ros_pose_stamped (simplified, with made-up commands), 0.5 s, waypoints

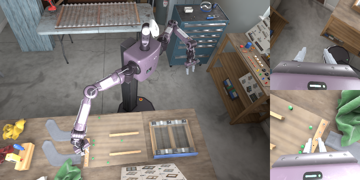R 134 -789 91, 21 -5 -98, -25 -97 -1, 21. L 355 385 204, 35 -11 -93, -34 -94 -1, 62. Base. Camera 621 -800 1404, -37 44 -82, 76 65 2
right_pose: {position: {x: 0.1337, y: -0.7891, z: 0.0910}, orientation: {x: 0.986, y: -0.126, z: 0.105, w: 0.009}}
right_gripper: {position: 0.0207}
left_pose: {position: {x: 0.3552, y: 0.3855, z: 0.2044}, orientation: {x: 0.967, y: -0.168, z: 0.188, w: 0.027}}
left_gripper: {position: 0.0620}
base: {forward: 0.0000, left: 0.0000, turn_left: 0.000}

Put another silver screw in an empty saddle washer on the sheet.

right_pose: {position: {x: 0.1288, y: -0.7944, z: 0.0770}, orientation: {x: 0.986, y: -0.127, z: 0.105, w: 0.012}}
left_pose: {position: {x: 0.3556, y: 0.3856, z: 0.2044}, orientation: {x: 0.967, y: -0.168, z: 0.188, w: 0.026}}
base: {forward: 0.0001, left: 0.0000, turn_left: 0.000}
